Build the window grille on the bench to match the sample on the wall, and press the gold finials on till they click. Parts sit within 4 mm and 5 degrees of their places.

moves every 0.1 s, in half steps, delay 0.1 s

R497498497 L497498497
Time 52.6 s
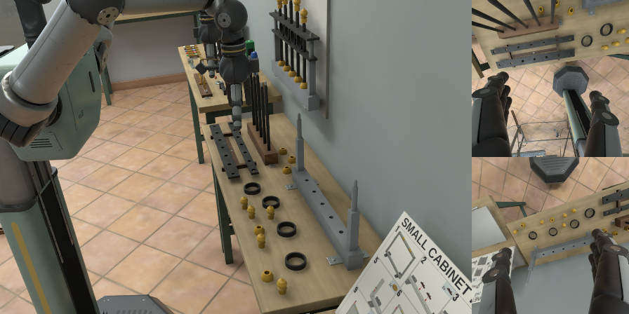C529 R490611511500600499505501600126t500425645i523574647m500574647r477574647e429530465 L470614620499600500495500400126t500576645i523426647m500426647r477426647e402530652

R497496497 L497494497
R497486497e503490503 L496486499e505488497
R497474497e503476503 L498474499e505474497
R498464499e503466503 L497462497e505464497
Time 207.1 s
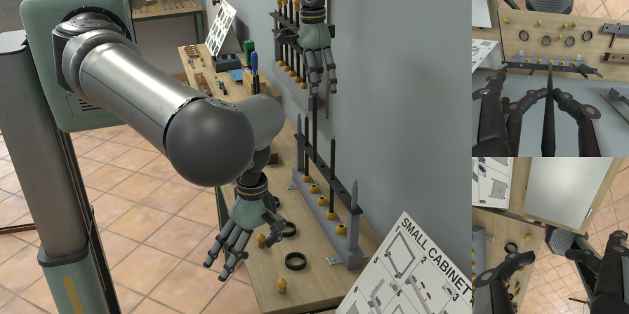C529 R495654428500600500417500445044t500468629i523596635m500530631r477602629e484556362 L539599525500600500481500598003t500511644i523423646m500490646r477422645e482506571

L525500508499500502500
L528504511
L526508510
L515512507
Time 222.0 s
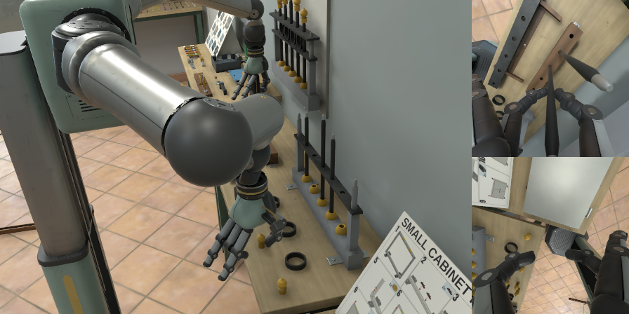C529 R495654428500600500416500445044t500468629i523596635m500530631r477602629e484557361 L507653648500600500575500566008t500515645i523398630m500489647r477398629e443547627

Lt500470482i500506505m500540470r500506505
Li500506505m500541470r500506505
L496500499t500471483i500506505r500507505
Li500507505r500507505
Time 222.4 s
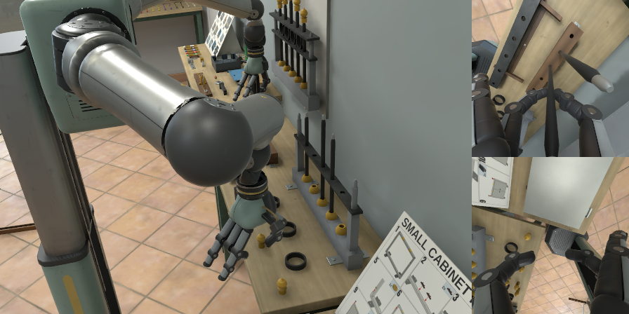C529 R495654428500600500417500445044t500468629i523596635m500530631r477602629e484557361 L507653648500600500575500566005t500513644i523404635m500490646r477404635e443547627

Lr500507504
Lr500507504
Li500503502r500507504
L496498499i500504502r500507504
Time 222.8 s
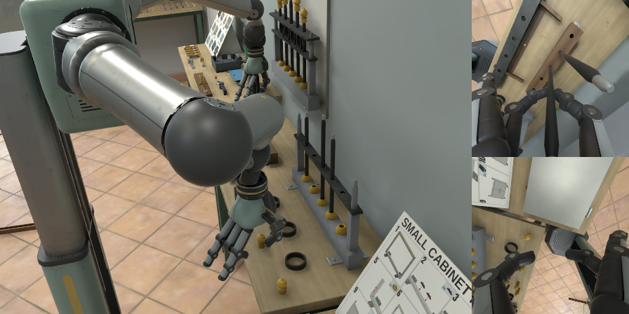C529 R495654428500600500417500445044t500468629i523596635m500530631r477602629e484557361 L507653648500600500576500566005t500513644i523411640m500490646r477413640e443547627

L496488499
L496474499
L498452499i500503502r500502501
L497434497i500504502
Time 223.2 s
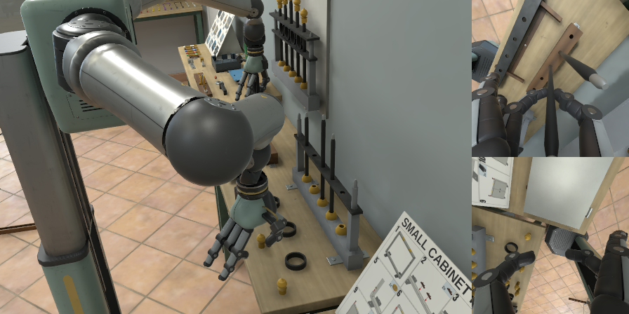C529 R496654428500600499417500445044t500468629i523596635m500530631r477602629e484557361 L507651648500600500575500566005t500513644i523415642m500490646r477419644e442546628

L499412496
L497396495
L493394483499496502500
L487396469499492502500i500502501r500501500e485454500
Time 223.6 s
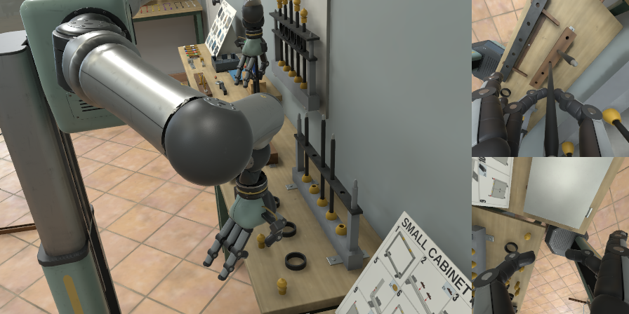C529 R495654428500600499416500445044t500468629i523596635m500530631r477602629e484557361 L507634648501600500575500566005t500513644i523419644m500490646r477420644e438540629

L478408449500486500500e474452502
L475420433500480500500e470456501
L482440415499476502500r500501500e485458495
L497458403499470502500e505462489
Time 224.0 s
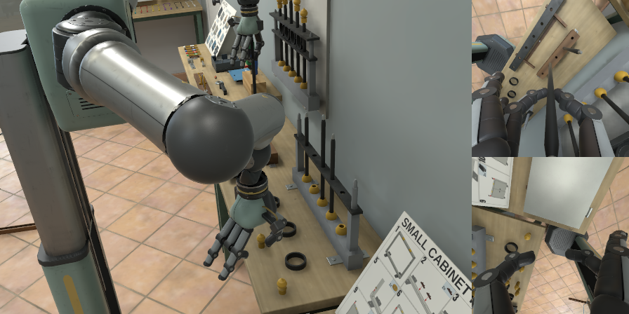C529 R495654428500600499416500445044t500468629i523596635m500530631r477602629e484556362 L503614638501600500568499573005t500513644i523421645m500490646r477421645e431530629

L514474395499466502500e523472486
L522488394499466502500e537478482
L524492394498466499500e543468476
L522492394498464499500e546468472
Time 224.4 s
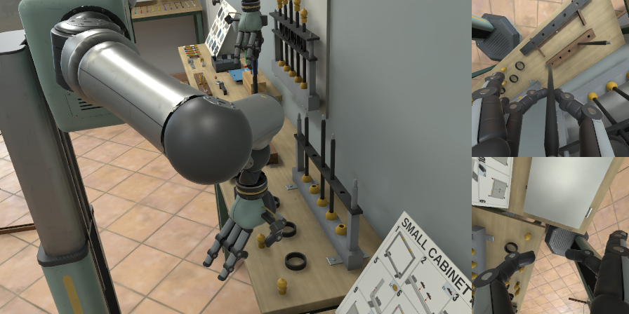C529 R495654428500600500416500445044t500468629i523596635m500530631r477602629e484556362 L505608617500600501549500587005t500513644i523421645m500490646r477422645e434524627

L522490396498464499500e553478470
L522490394498466499500e557480465
L522492394498466499500e557468457
L524492394498464499500e561470452
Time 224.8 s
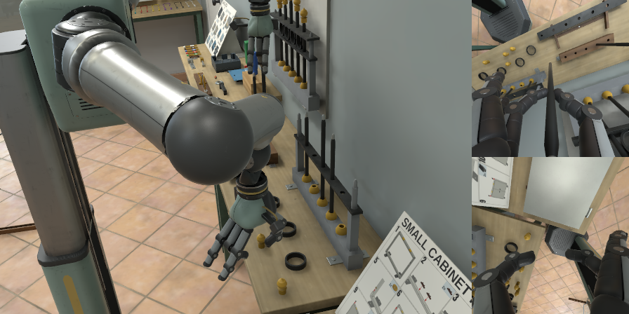C529 R495654428500600500417500445044t500468629i523596635m500530631r477602629e484556362 L511607594500600500524500597005t500513644i523421645m500490646r477422645e445518621

L524490396500464500500e561482452
L524492396498466499500e562490450
L524492401498468499500e560492447
L528492404498472499500e563492440
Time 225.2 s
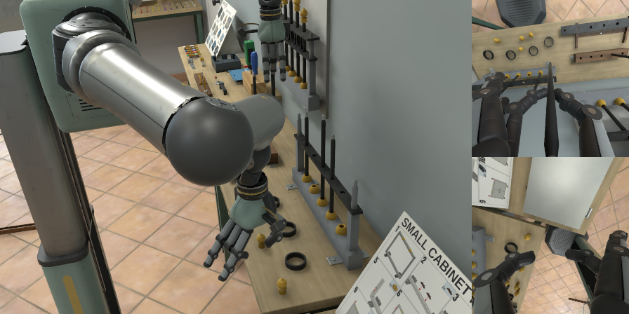C529 R496654428500600500417500445044t500468629i523596635m500530631r477602629e484556362 L517606571500600500497500600005t500513644i523421645m500490646r477422645e458513610

L535496414498480499500e557484432
L543496428498488499500e552482428
L548496439e548492433
L546498447e544502438
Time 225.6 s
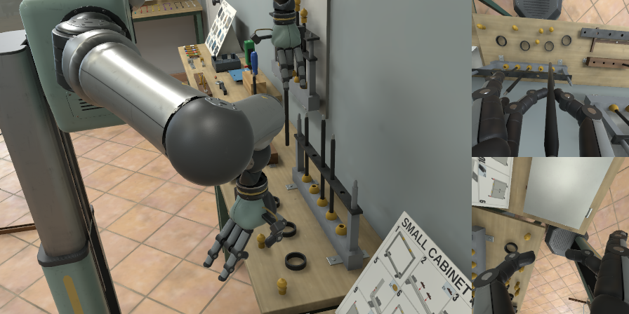C529 R495654428500600500417500445044t500468629i523596635m500530631r477602629e484556362 L526605552499600500481500598005t500513644i523421645m500490646r477422645e470510596

L535500461
L523498474
L510496488
hold
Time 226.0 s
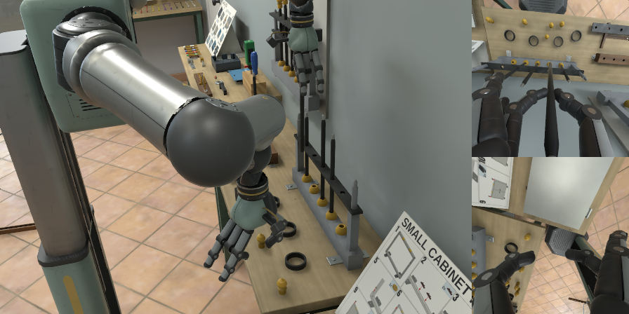C529 R496655428500600500417500445044t500468629i523596635m500530631r477602629e484556361 L535605542499600500481500598005t500513644i523421645m500490646r477422645e478510586

hold
hold
hold
L497498503
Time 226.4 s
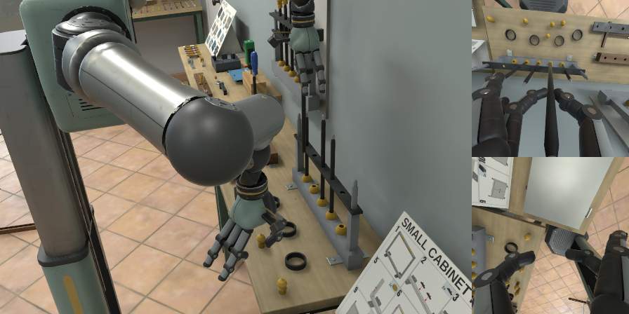C529 R495654428500600500417500445044t500468629i523596635m500530631r477602629e484556361 L535605542500600500481500598005t500513644i523421645m500490646r477422645e478510586

L496498505
hold
hold
hold
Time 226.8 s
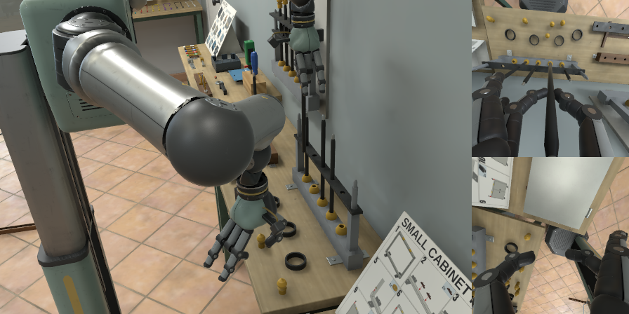C529 R496654428500600500416500445044t500468629i523596635m500530631r477602629e484556361 L535605542500600500481500598005t500513644i523421645m500490646r477422645e478511586

L511496504503500499500
L528498504
L532504504
L526510504
